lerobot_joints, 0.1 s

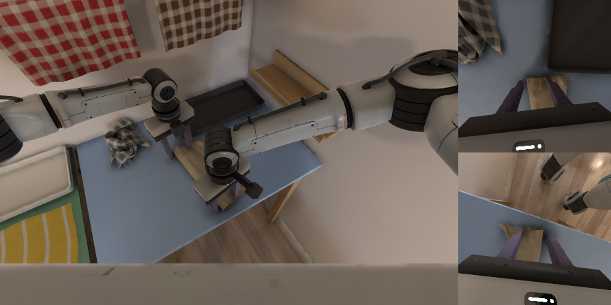R joints 84 7 -114 98 79 -67 55, 352 14 20, 0 0 -100, -64 77 0, 61. L joints 72 27 -91 74 75 -77 -90, 529 165 20, 1 2 -100, 65 -76 -1, 61. Torso joints 378. Base. Head 0 56. Camera 141 0 575, 56 0 -83, 0 -100 0
{"right_j1.pos": 83.5, "right_j2.pos": 6.9, "right_j3.pos": -113.8, "right_j4.pos": 98.4, "right_j5.pos": 79.3, "right_j6.pos": -67.2, "right_j7.pos": 55.0, "right_grip.pos": 48, "left_j1.pos": 71.6, "left_j2.pos": 27.2, "left_j3.pos": -91.0, "left_j4.pos": 74.4, "left_j5.pos": 75.1, "left_j6.pos": -77.3, "left_j7.pos": -90.4, "left_grip.pos": 48, "t1.pos": 377.9, "forward.pos": 0.0, "left.pos": 0.0, "turn_left.pos": 0.0, "pan.pos": 0.0, "tilt.pos": 55.9}

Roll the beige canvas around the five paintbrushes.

{"right_j1.pos": 83.1, "right_j2.pos": 6.8, "right_j3.pos": -114.0, "right_j4.pos": 98.1, "right_j5.pos": 78.9, "right_j6.pos": -66.9, "right_j7.pos": 55.0, "right_grip.pos": 48, "left_j1.pos": 71.1, "left_j2.pos": 27.4, "left_j3.pos": -90.8, "left_j4.pos": 74.1, "left_j5.pos": 75.1, "left_j6.pos": -76.6, "left_j7.pos": -90.9, "left_grip.pos": 48, "t1.pos": 377.9, "forward.pos": -0.2, "left.pos": 0.0, "turn_left.pos": 0.0, "pan.pos": 0.0, "tilt.pos": 55.9}
